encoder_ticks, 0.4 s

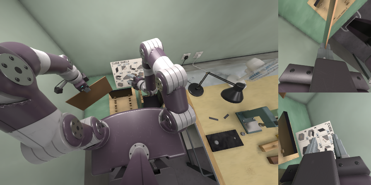R joints -13 50 30 121 -24 -89 -73, 437 -12 1162, 74 58 -35, 52 -15 84, 44. L joints 12 -7 24 123 0 38 -71, 319 243 1297, 1 1 -100, -87 -50 -1, 3. Torso joints 987. Base. Camera 0 -10 1840, 41 -8 -91, -18 -98 0
1903,2613,2394,3427,1780,1038,1217,44,2180,1973,2323,3451,2044,2484,1236,3,987,0,0,2048

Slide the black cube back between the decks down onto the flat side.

2023,2721,2336,3262,1398,1021,1490,44,2179,1973,2322,3451,2042,2486,1238,0,987,0,0,2048
